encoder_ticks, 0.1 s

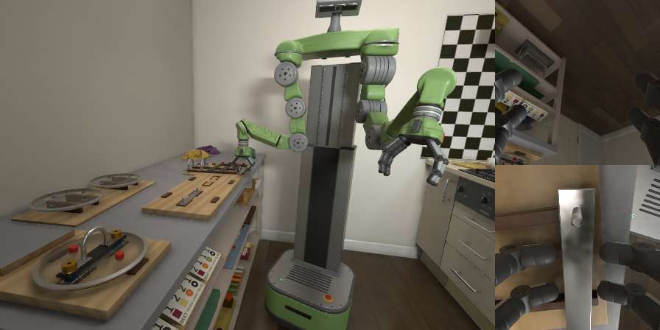R joints 76 -20 0 129 126 140 -58, 136 -407 15, 0 0 -100, -32 95 0, 32, tips 18 -24 130, 18 24 130, -18 24 131, -18 -24 131. L joints 25 -1 44 86 130 155 -15, 519 332 198, 31 -14 -94, 39 92 0, 96, tips 18 56 147, 18 -56 147, -18 -56 147, -18 56 147. Torso joints 765. Base. Camera 1255 269 344, -85 -49 -22, -50 86 3
2909,1820,2042,3518,3487,3638,1388,32,18,-24,130,18,24,130,-18,24,131,-18,-24,131,2333,2038,2554,3031,3528,3814,1873,96,18,56,147,18,-56,147,-18,-56,147,-18,56,147,765,0,0,2048

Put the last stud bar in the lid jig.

2909,1819,2042,3520,3487,3638,1388,29,18,-21,130,18,22,130,-18,21,131,-18,-21,131,2333,2038,2554,3031,3528,3814,1873,97,18,56,147,18,-57,147,-18,-57,147,-18,57,147,765,0,0,2048
